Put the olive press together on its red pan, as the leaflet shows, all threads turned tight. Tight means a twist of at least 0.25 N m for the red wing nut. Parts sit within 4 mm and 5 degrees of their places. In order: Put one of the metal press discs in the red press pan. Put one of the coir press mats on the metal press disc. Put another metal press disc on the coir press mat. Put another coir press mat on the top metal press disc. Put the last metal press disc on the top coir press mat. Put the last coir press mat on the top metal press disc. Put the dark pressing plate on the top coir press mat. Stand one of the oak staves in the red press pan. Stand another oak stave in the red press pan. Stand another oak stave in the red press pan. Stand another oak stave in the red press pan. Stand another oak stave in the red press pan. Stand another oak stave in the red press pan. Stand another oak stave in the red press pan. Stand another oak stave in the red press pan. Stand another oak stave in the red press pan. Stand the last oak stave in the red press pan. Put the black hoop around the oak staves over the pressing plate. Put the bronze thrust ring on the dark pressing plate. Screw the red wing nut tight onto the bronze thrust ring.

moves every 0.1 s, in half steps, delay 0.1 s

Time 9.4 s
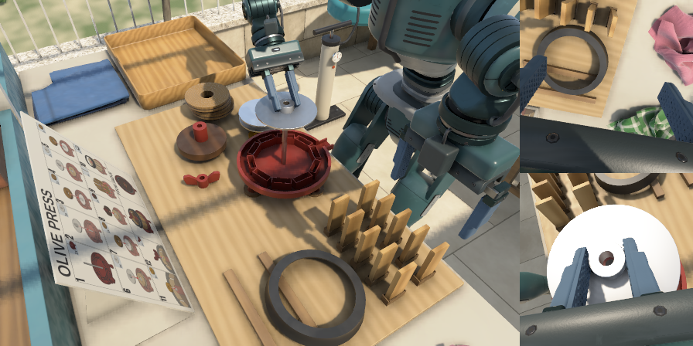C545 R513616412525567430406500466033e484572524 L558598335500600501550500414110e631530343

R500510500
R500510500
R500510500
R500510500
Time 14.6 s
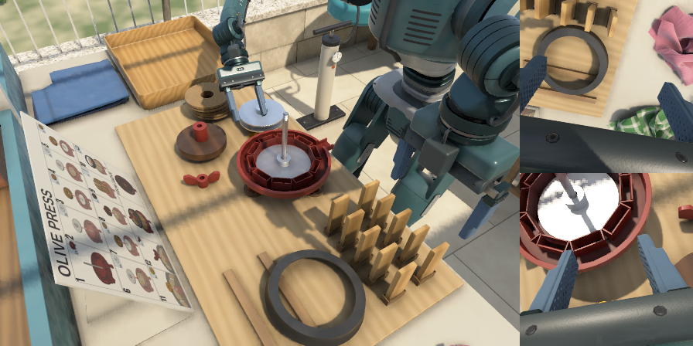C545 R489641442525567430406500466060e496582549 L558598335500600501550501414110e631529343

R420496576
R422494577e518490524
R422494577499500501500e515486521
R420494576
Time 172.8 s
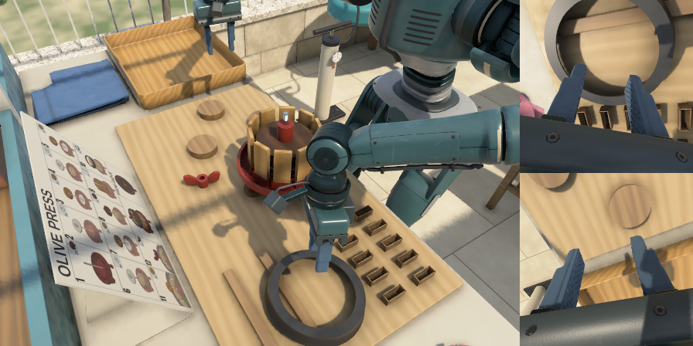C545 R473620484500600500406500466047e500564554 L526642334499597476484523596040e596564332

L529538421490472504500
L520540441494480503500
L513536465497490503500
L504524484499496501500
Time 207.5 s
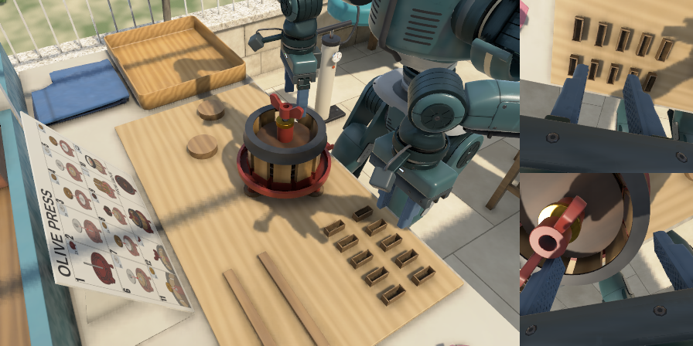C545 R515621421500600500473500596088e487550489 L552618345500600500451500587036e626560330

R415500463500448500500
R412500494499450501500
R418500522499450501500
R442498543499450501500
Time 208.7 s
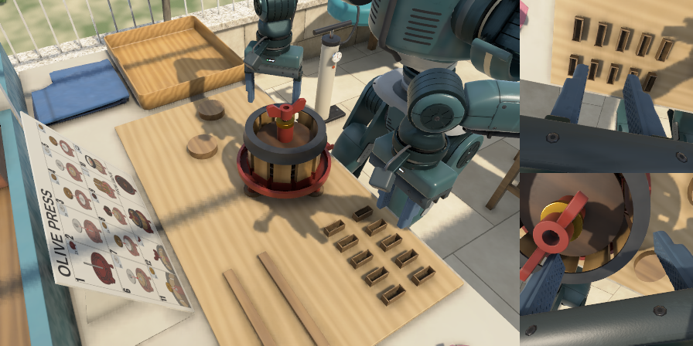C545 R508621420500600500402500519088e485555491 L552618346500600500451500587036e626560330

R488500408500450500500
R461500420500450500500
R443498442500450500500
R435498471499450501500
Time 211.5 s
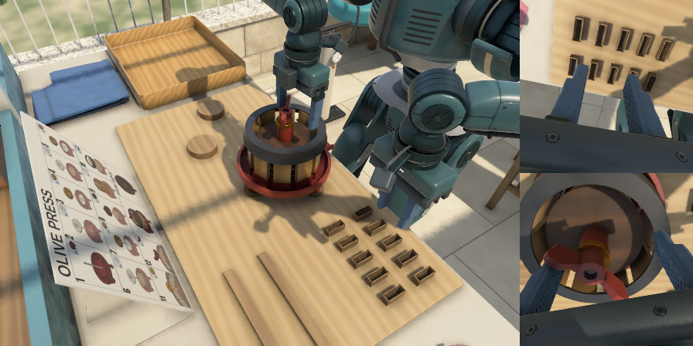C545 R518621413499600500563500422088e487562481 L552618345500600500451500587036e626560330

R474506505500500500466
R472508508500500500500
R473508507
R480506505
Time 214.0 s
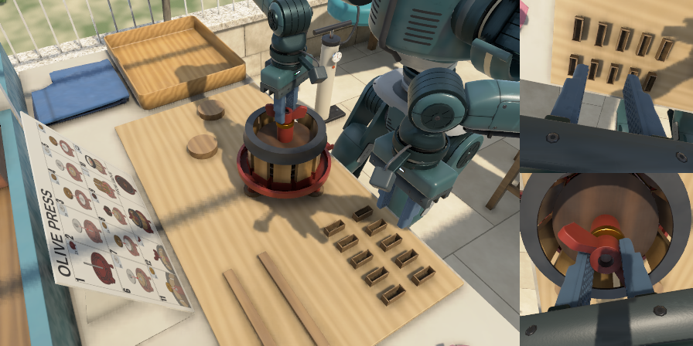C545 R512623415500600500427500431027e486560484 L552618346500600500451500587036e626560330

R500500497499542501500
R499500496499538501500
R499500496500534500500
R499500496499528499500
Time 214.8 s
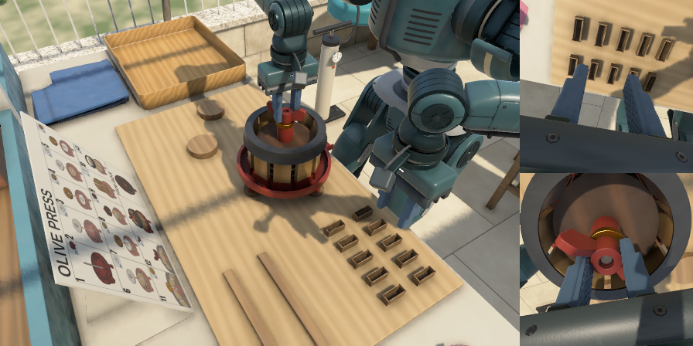C545 R512623414500600500408500461027e486559484 L552618345500600500451500587036e626560330

R499500499499504501521
hold
hold
hold
hold
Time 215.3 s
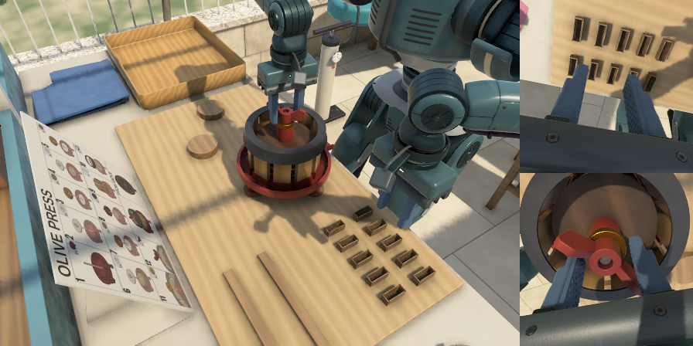C545 R512623414500600500407499463048e486558484 L552618345500600500451500587036e626560330

hold
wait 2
R500490500
R499480501
R497462506
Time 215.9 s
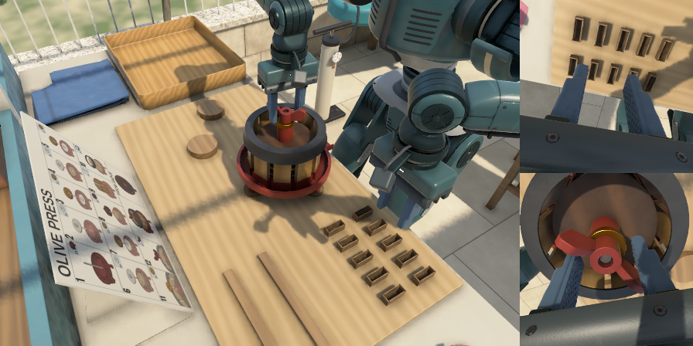C545 R512621414499600500407499463048e486558484 L552618345500600500451500587036e626560330

R493452513
R483448531
R473454552
R461464575
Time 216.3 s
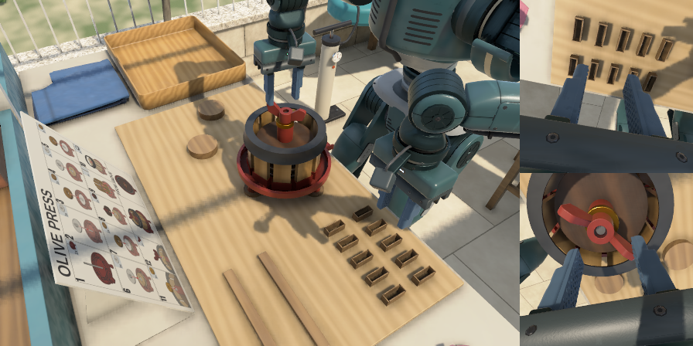C545 R509611420499600499407499463048e486553492 L552618345500600500451500587036e626560330

R453472586
R448476593
R448478593e506496603
R453480586
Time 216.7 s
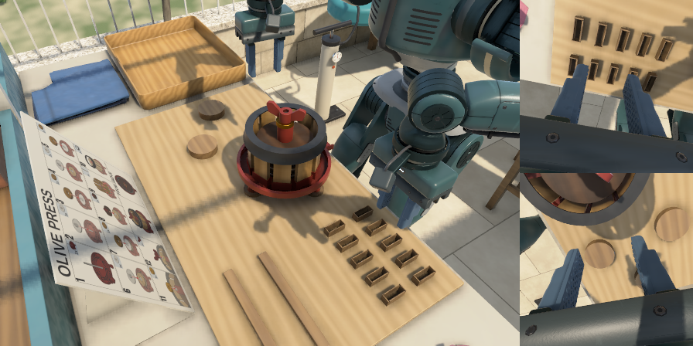C545 R499606439500600499407499463048e485553513 L552618345500600500451500587036e626560330

R460482576
R471488556
R481492535
R490496515
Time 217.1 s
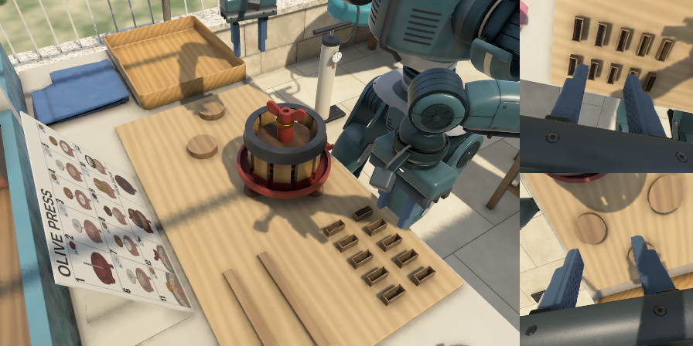C545 R492603451500600499407499463048e487554526 L552618345500600500451500587036e626560330

hold
hold
R500500500
hold
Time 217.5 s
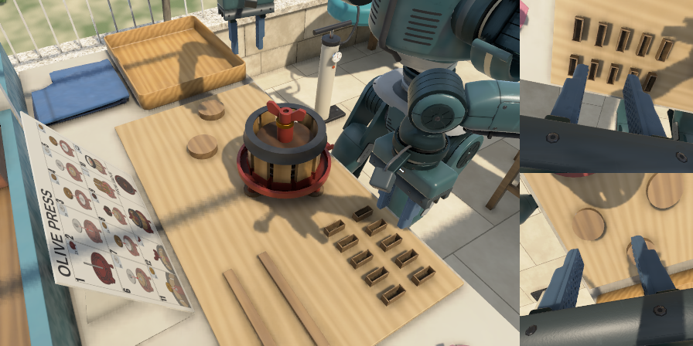C545 R492602452500600500407500463048e487554526 L552618345500600500451500587036e626560330

hold
hold
hold
hold
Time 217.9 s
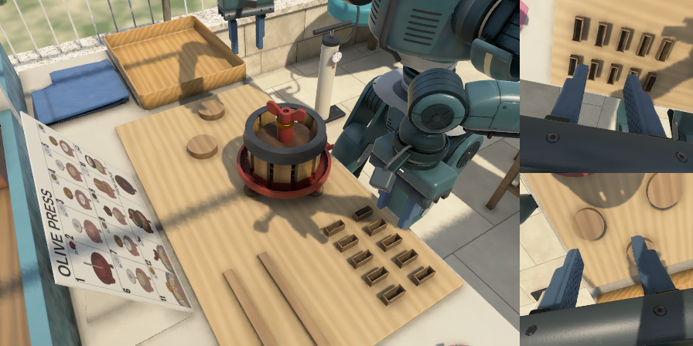C545 R492602452500600500407500463048e487554526 L552618345500600500451500587036e626560330

done
